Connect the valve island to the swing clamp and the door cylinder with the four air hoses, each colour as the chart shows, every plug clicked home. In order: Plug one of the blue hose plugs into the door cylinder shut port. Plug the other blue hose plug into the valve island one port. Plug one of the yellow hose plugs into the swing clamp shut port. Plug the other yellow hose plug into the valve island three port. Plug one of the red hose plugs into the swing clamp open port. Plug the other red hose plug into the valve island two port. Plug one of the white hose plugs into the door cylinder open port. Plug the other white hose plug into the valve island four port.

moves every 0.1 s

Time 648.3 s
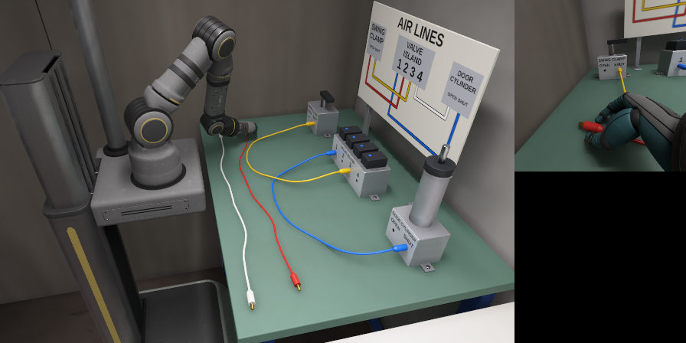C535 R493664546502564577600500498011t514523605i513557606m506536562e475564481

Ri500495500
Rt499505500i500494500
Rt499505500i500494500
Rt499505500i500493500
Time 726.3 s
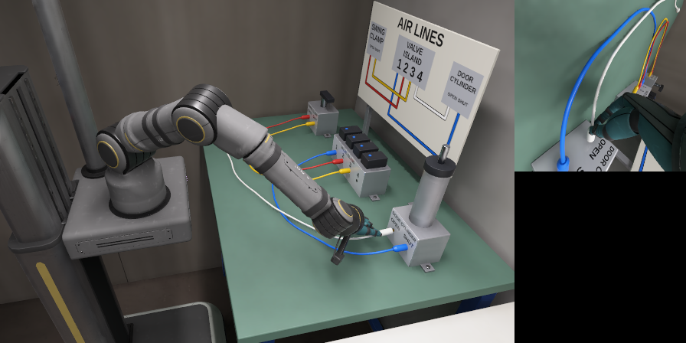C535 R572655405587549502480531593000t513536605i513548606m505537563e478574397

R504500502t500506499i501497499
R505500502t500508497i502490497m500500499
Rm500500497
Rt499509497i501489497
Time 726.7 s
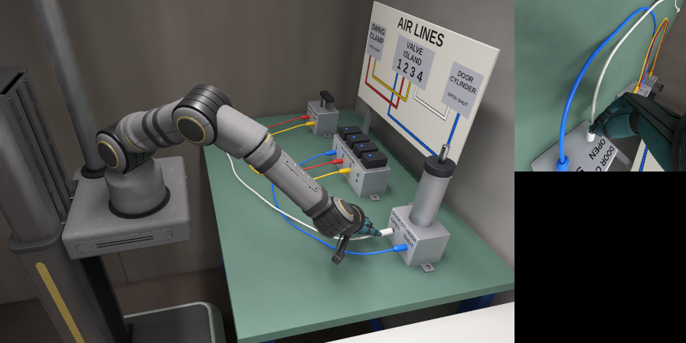C535 R572655406587549502480531593000t515536605i514547606m505537561e478575397

Rm500500497
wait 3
Rt499511496i502489496m500500499
hold
Rt499513495i502487495m500500499
Rt499514495i502486495m500500499
Ri502485495m500500498
R503500501t499509496i502490496m500500499
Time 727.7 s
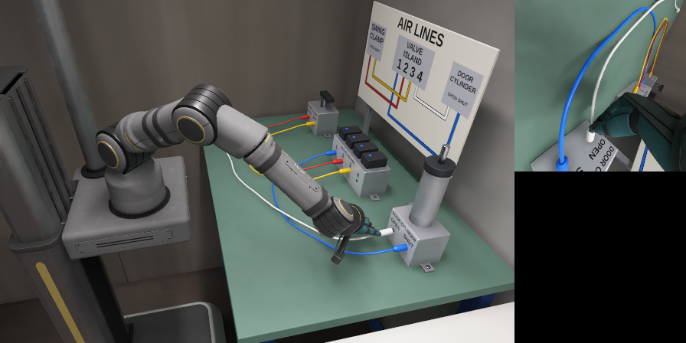C535 R572655406587549502480531593000t515538605i514545606m506537557e478575397

R500501500t498498499i500499499m500500503
Rt498489499i500508499m500500505
R500502500t497487500i499510500
R500502499t498486499i499510499m500500503
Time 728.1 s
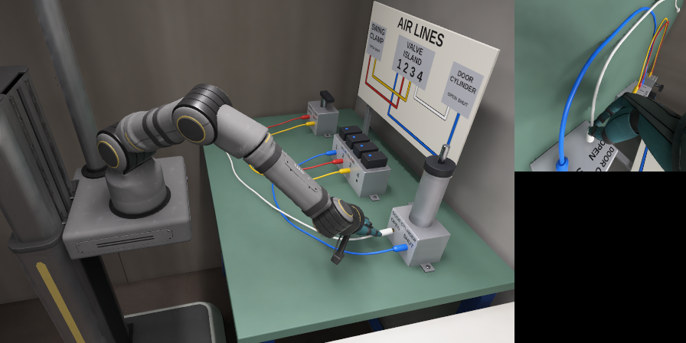C535 R572655406587549502480531593000t513530604i514550605m506537561e478574397

R500502499t499492500i499506500
R500502499t500498500i500501500
R500501499
hold
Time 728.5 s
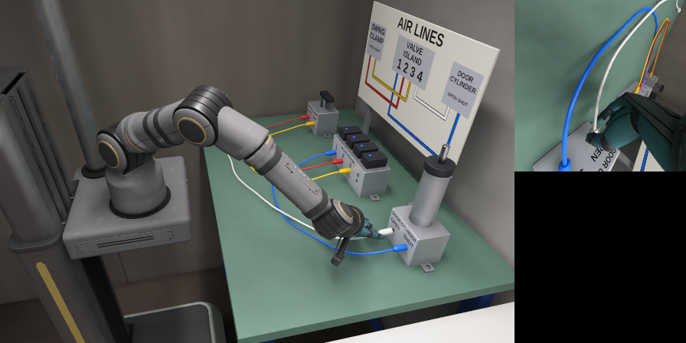C535 R572656405587549502480531593010t512524604i513555605m506537562e478575397

Rt500502500
Rt500506500i500496500
hold
Rt500505500i500495500
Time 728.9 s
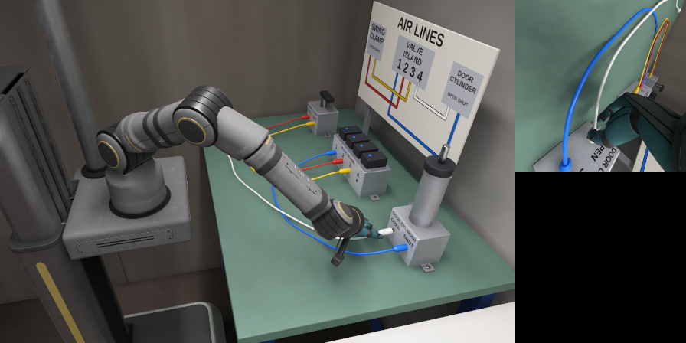C535 R572656405587549502480531593003t513529605i513551605m506537562e478575397

Rt500505500i500495500
Rt500505500i500495500
Rt500505500i501495500
Rt500505500i501495500
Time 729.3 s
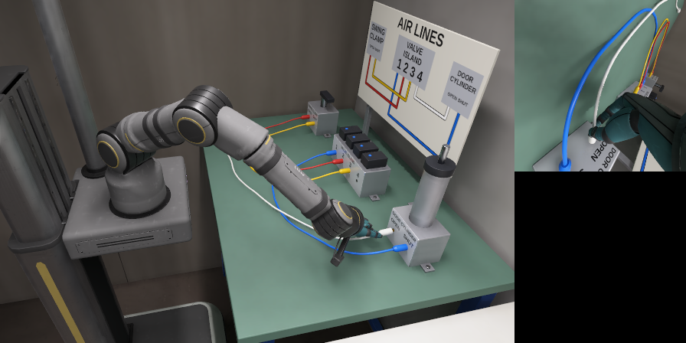C535 R572656405587549502480531593000t513532605i513548606m506537562e478575397

Rt500506500i500499500
Rt500508498i501492498
Rt501511496i502489496m500500498
hold
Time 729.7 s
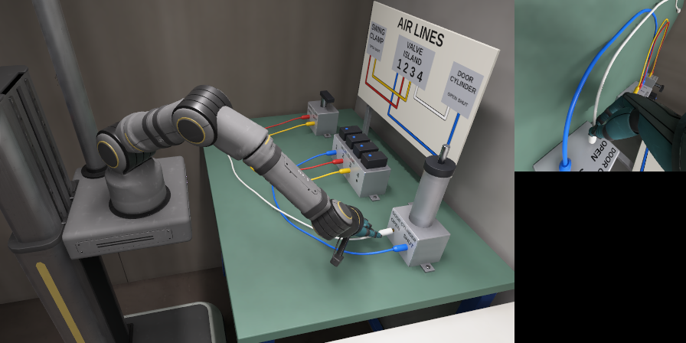C535 R572656405587549502480531593000t513533605i514547606m506537561e478575397

R502499501m500500497
R502499501
R502498501
R503498501m500500499
hold
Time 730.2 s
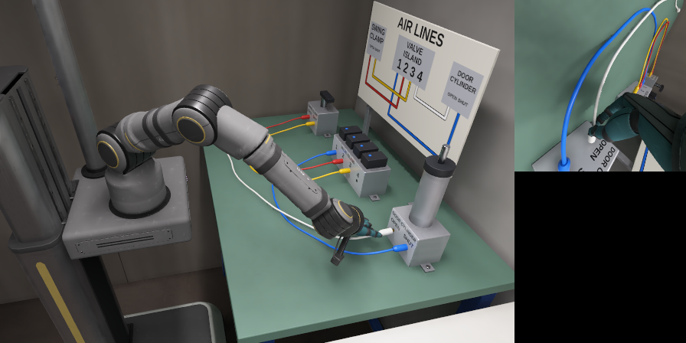C535 R572656405587549502480531593000t514533605i515547606m506537559e478575397

R504499502t500511497
R505499502
hold
hold
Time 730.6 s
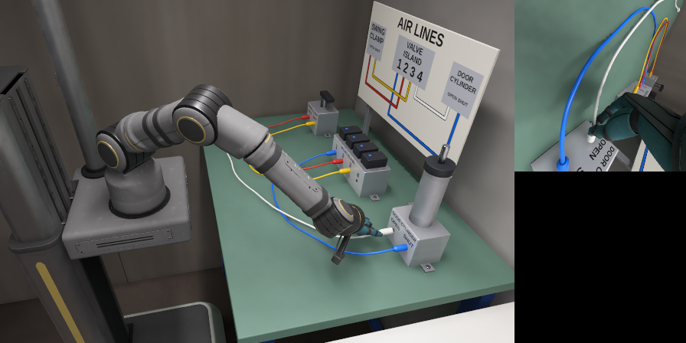C535 R572655406587549502480531593000t514534605i515547606m506537559e478575397

hold
R506500501
R507500502
R508499502
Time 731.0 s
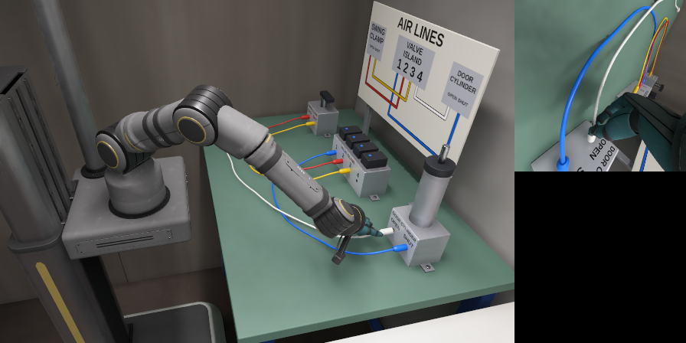C535 R572655406587550502480531593000t514534605i515547606m506537559e478575398

R509499503m500500501
R510499503
R511500503
R511500503
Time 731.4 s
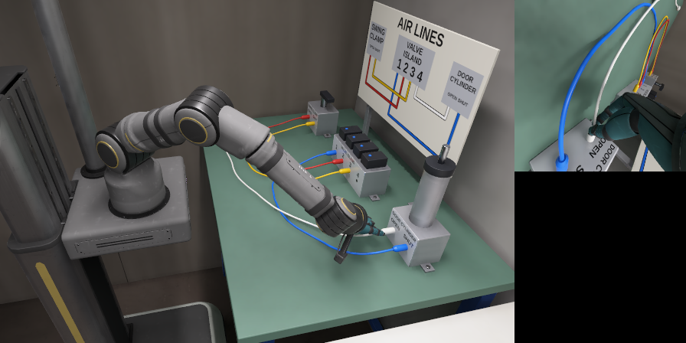C535 R574655406587550502480531593000t514534605i515547606m506537560e479576398

R509500503
hold
hold
R505500502
R502500502
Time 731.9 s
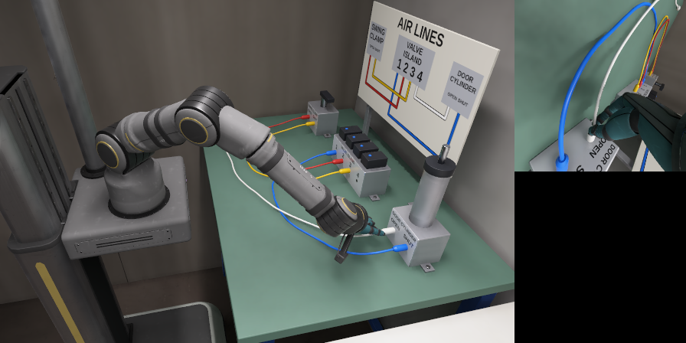C535 R574655406587550502480531593000t514534605i515547606m506537560e479576398

R499501502t499504498i499494498m500500501
R497501502t499493499i499505499m500500502
Rt499486499i498512499m500500503
Rt500485499i499514499
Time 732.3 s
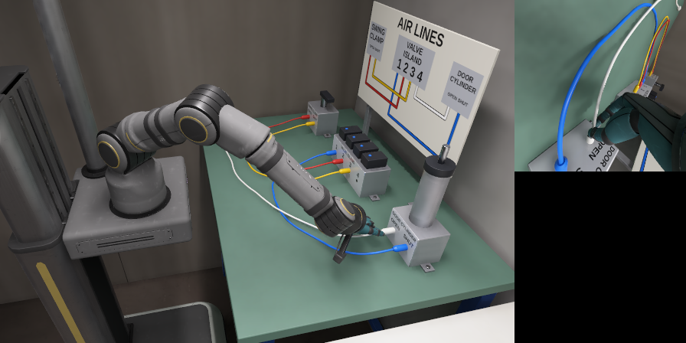C535 R573655406587549502480531593000t513530605i514548606m506537561e478575398

hold
Rt500495500i500504500
hold
hold
hold
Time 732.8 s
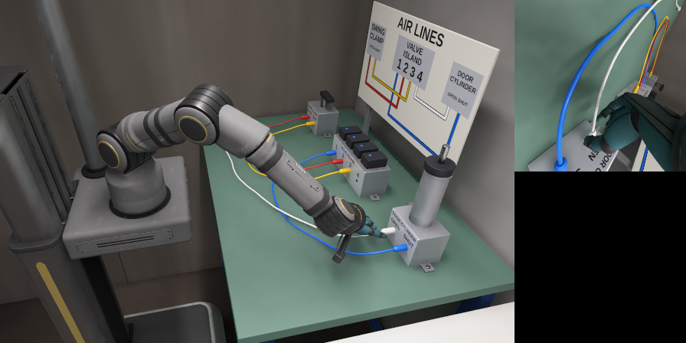C535 R573655406587549502480531593018t513518605i513560605m506537563e478575398

R499499500
hold
hold
hold
R494493502
